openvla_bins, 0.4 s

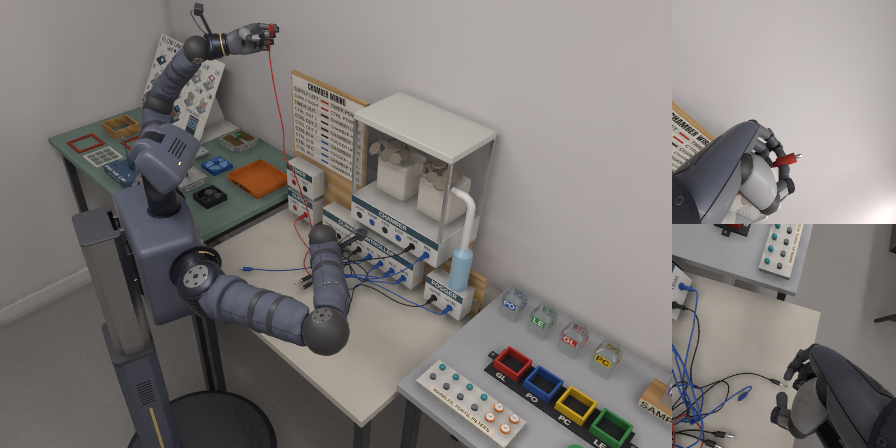R -6 174 1585, -14 24 96, 38 91 -17, 9, tips 18 30 106, 18 64 108, 7 43 74, -10 40 66, -22 39 60. L -161 -506 1544, 85 17 -50, -51 52 -68, 0, tips 17 -36 105, 19 -57 107, 6 -45 63, -10 -43 56, -22 -42 51. Base. Camera 2133, 1 -79 -61

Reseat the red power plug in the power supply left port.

128 128 128 128 128 128 25 128 128 128 128 128 128 128 128 128 128 128 128 128 128 128 92 150 160 128 128 128 0 128 128 128 128 128 128 128 128 128 128 128 128 128 128 128 128 128 128
